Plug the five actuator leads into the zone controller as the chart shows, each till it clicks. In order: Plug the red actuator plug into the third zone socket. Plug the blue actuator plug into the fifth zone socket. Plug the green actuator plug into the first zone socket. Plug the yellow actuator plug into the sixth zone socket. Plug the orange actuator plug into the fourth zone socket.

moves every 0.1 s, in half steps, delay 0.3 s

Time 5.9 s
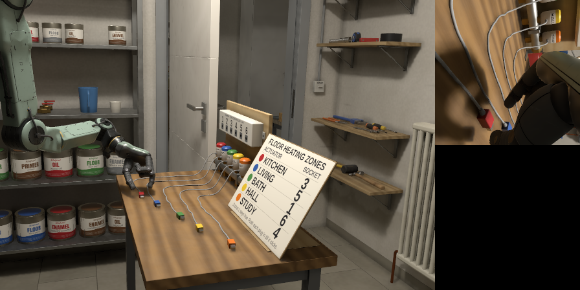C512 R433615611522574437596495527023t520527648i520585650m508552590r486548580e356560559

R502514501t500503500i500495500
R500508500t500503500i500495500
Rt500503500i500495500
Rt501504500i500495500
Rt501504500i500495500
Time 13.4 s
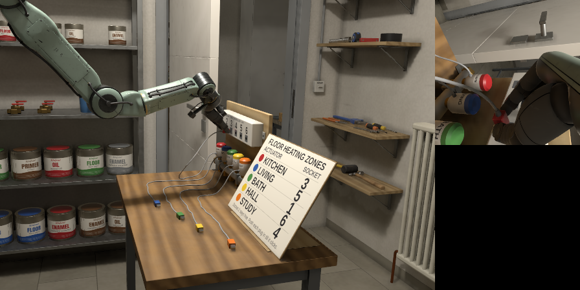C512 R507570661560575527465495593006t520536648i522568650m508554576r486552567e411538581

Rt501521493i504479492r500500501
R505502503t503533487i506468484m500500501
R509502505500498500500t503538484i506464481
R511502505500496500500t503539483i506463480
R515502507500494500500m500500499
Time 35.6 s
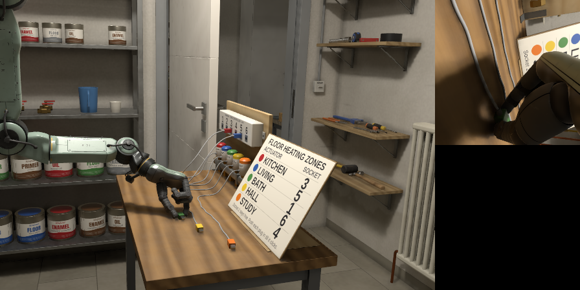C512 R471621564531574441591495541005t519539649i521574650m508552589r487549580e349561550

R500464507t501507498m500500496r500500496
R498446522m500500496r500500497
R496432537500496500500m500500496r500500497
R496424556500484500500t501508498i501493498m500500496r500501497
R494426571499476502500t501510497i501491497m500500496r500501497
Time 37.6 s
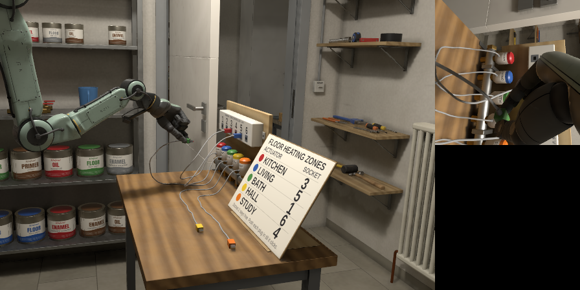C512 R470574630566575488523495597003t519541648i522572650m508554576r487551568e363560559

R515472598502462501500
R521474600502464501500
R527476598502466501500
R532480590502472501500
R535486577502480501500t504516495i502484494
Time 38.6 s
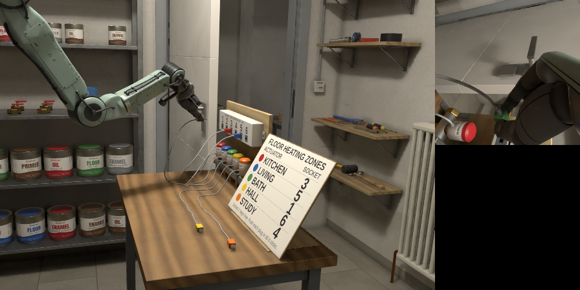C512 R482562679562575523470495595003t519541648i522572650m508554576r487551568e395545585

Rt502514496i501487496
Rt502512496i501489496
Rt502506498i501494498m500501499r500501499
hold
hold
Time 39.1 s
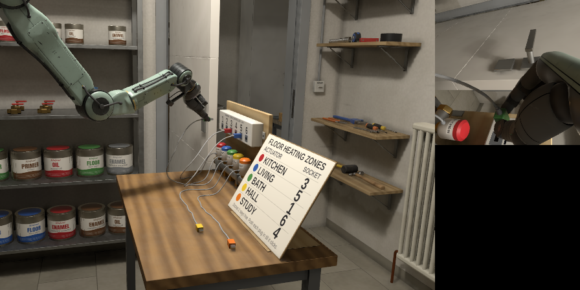C512 R487562682562575524470494595003t519541648i521572650m508554576r487551568e400541589

Rt501507498
hold
hold
R508510502
R517520506500498500500
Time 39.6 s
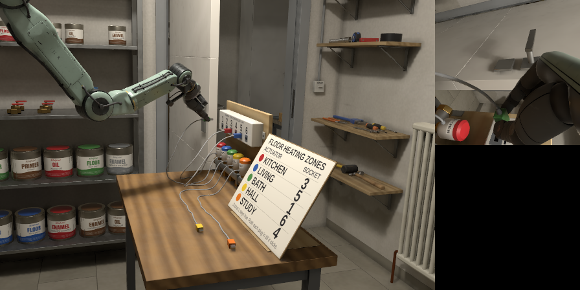C512 R487562682562575524470494595005t520540648i521573650m508555575r487552567e400541589

R521524508
R523522509
R519520507t501508498i501493498r500499501
R517518506
R516512505t501507498
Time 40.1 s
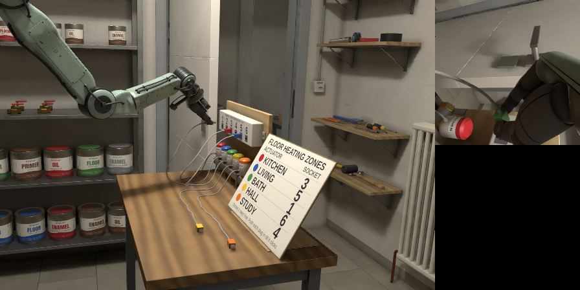C512 R491567684562575524470494595005t520540648i521573650m508555575r487552567e402540590

R516502505
R514500504
R512500503
R511498505500498500500
R511500505500496500500
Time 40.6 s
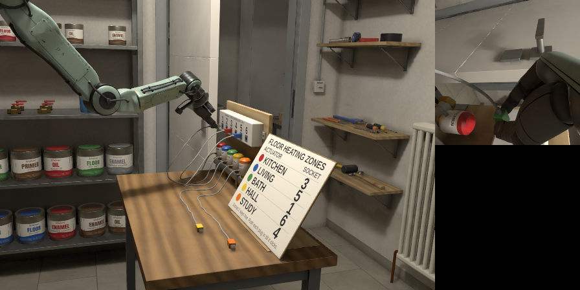C512 R496570685562575524470494595005t520540648i521573650m508555575r487551568e405537592

R511502502500496500500
R509500501500494500500
R509498501t500509498i501492498
Rt499511497i501490497
Rt499512496i501488496
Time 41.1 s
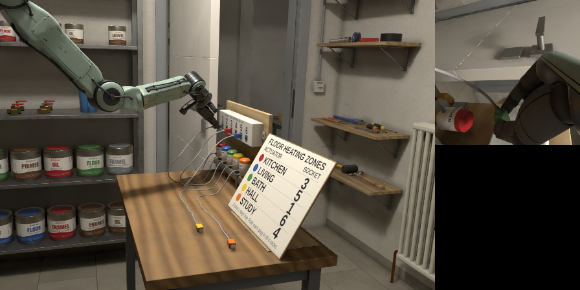C512 R498570686561575526467494594005t520540648i521573650m508555575r487551568e408534593

R503502502t500514496i502486496
Rt500515495i503485495
Rt501521493i504479492m500499501
R508502502t502533486i506468485
R512502503500498500500t503536484i506465483
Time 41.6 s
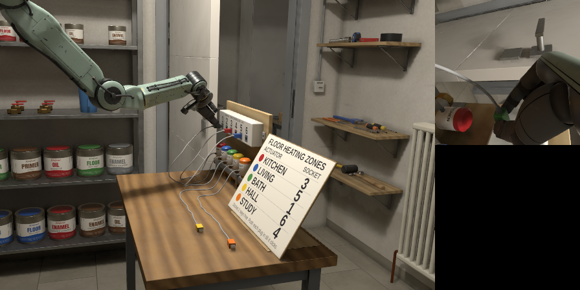C512 R499570686560575527466494594004t520541648i521572650m508555575r487551568e409533593

R514502504501496498500t503537483
R514502504501496498500i507465483
R517502506500496500500
R521504508500494500500
R521504508
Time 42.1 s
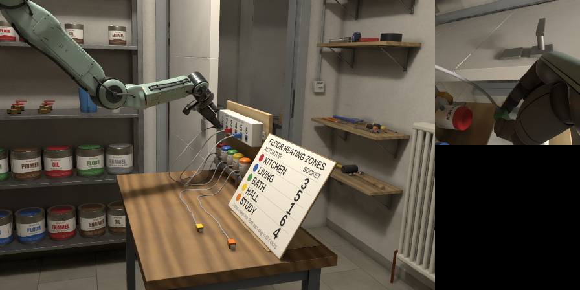C512 R500570686560575528464494593002t520542648i522572649m508554576r487551568e411532593

R521504508500498500500
R519504507
hold
hold
R515506507
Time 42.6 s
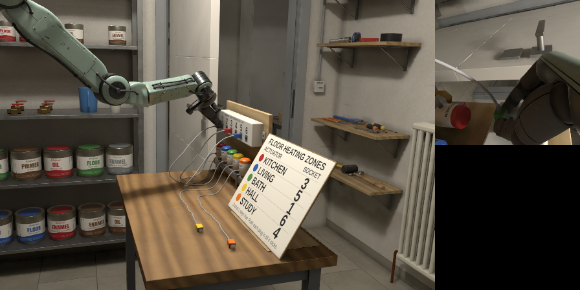C512 R501570687559575530461494592002t521542648i521572649m508554576r487551568e413529594

R509502505501508498500t503536484
R501500503501514498500
R496500502501512498500
R495500501501508498500
R496498500
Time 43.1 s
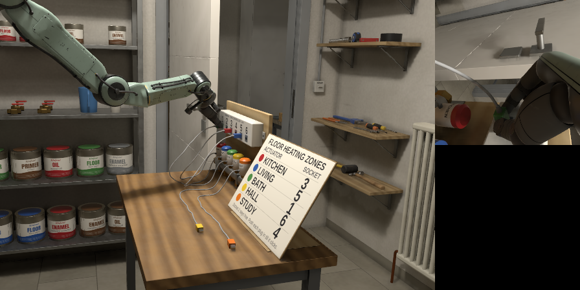C512 R501570687560575528464494593002t521542648i521572649m508554576r487551568e413530594

R497498498500502500500t504530487i505471487m500501499r500501499
Rt504530488i505472488
Rt505533485i505468485
R496500500t505537483i504464482
Rt504525491i502476490
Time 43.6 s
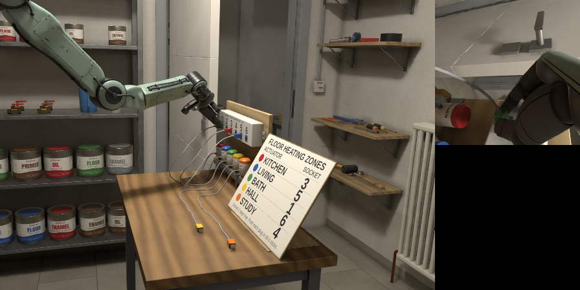C512 R501570687562575525469494595002t520542648i524572650m508554575r487552567e410533594

R497498501t501506498i501494498
R499498502t501500500i501500500
Rt500499500i500501500
Ri501501500
Rt501500500i501501500
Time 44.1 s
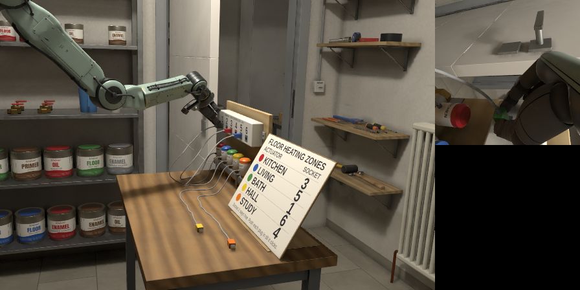C512 R501570687562575525469494595004t520541648i524573650m508555575r487552567e410532594

Rt500498499i500503500
Rt500494500i498505500m500499505r500498505
Rt500493500i497505500m500499507r500498506
R496496495t500496500i497503500m500500507r500499506
R485484486t500495500i498505500m500500507r500499506
R474476470t500494500i498507500m500500503r500499506
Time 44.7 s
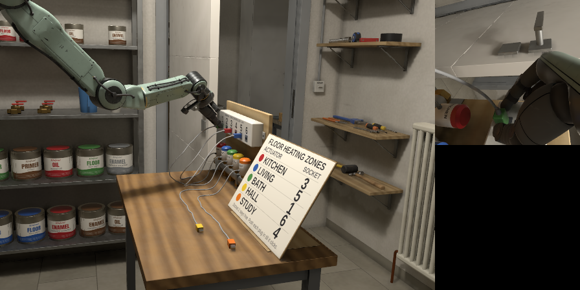C512 R500570687562575525469494595012t520535648i523578650m508554578r487551569e410532594

R470472446m500500503r500498505
R470474426500506500500m500500502r500499503
R471480410499514502500
R474490400499522502500m499500502
R479494396500528500500
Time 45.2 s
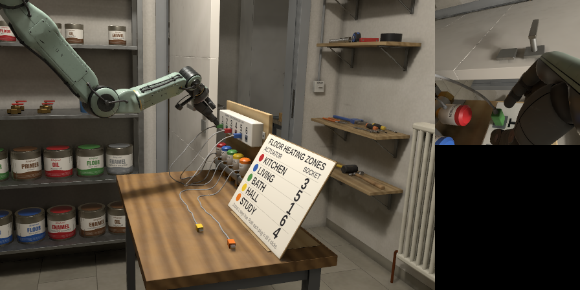C512 R495564678562574525470494595024t520527648i520586650m508554586r487549579e405538589

R483500398498530499500i500499500m500499502
R485504397497532501500
R488506397497536501500
R491508396497538501500
R492512399498538499500
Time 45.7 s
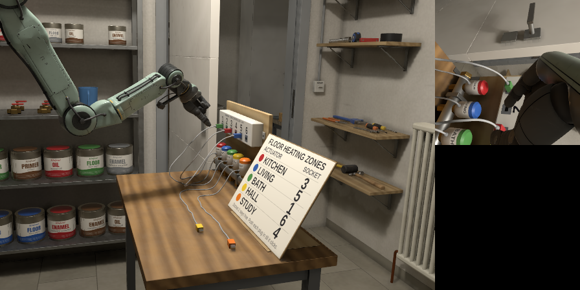C512 R489562650566574510492494599024t520527648i520587650m508553589r487549579e391551575

R493514400498538499500
R494516403498538499500
R496518404498538499500
R496520406497538501500
R498522407497538501500
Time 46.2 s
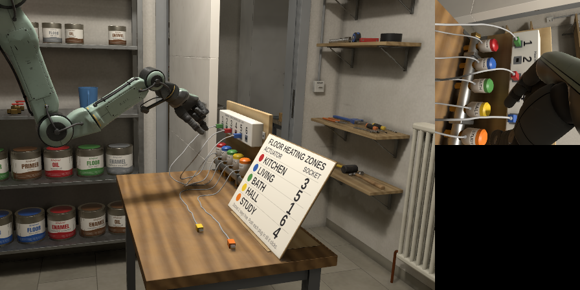C512 R486565621565575487526494596024t520527648i520586650m508552589r487549579e377557564

R498524407498538499500
R500526408498538499500
R501528407498538499500
R502534405497538501500
R505538404497538501500
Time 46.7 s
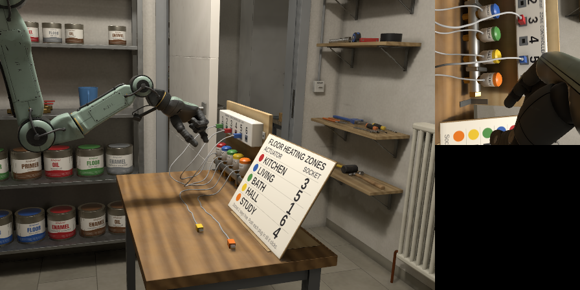C512 R485570595557575466558494582024t520526648i520586650m508552589r487549579e366560557

R505542404498538499500
R505546407498538499500
R507552408498536499500
R508560411498532499500
R509568416497530501500
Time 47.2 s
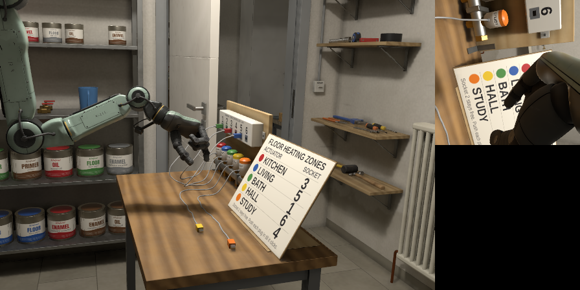C512 R485580568541575448582494557024t520526648i520586650m508552589r487549579e360560554

R511572429497528501500
R511572443498522499500
R511570460498516499500
R510562476498508499500
R508552486
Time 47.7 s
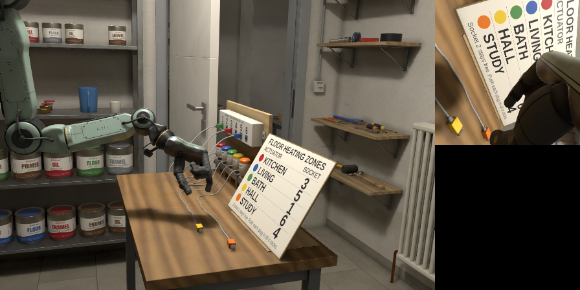C512 R486598546524575438595495531024t520527648i520586650m508552589r487549579e360560553

R505544496
R503530499
R502512501500500500500
hold
hold
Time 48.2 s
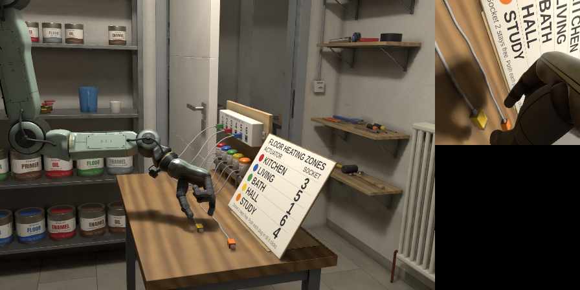C512 R488612541521574436596495526024t520527648i520586650m508552589r487549579e363560553

R500500500
R498506499t500502500i500497500
R496520500t500504500i500495500
R496530500i500495500
R496530500t500503500i501495500
R497524501t500503500i501495500
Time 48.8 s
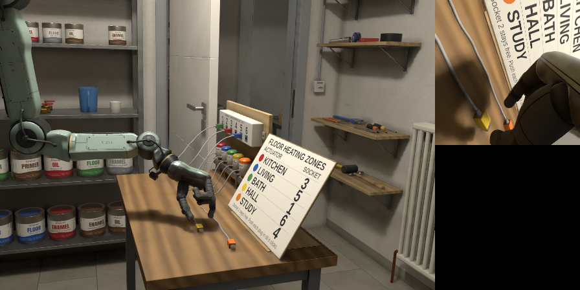C512 R488613541521574436596495526023t520527648i520586650m508552589r487549579e363560553

R499520502i501495500
R500512500t500503500i500495500
R500504500t500503500i500495500
R500502500t500503500i500495500
Rt500504500i500495500
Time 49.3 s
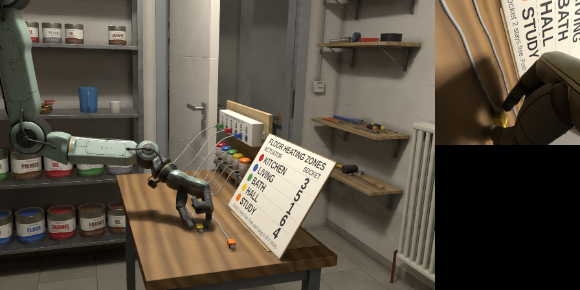C512 R487621541521574436597495526014t520532648i521578650m508552589r487549579e363560553

Rt501504500i501495500
Rt501504500i501495500
Rt501502500i500497499
Rt501509498i501491497m500500498r500500498
Rt502515496i502485494m500500496r500500496
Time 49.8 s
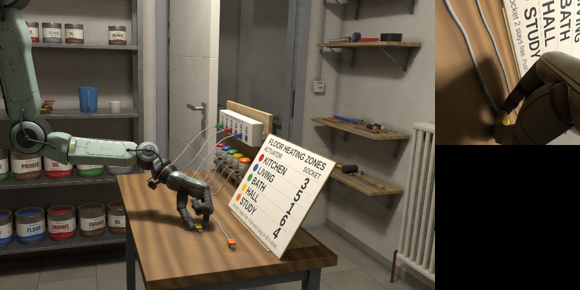C512 R487621541521574436596495526007t518535648i521571651m508552589r487549579e364560553

R500492500t502508498i501493498
R499476502t502507498m500500496r500500497
R499454509500496500500m500500496r500500497
R497436520500490500500m500500496r500500497
R497426528500482500500i501492497m500500496r500501497
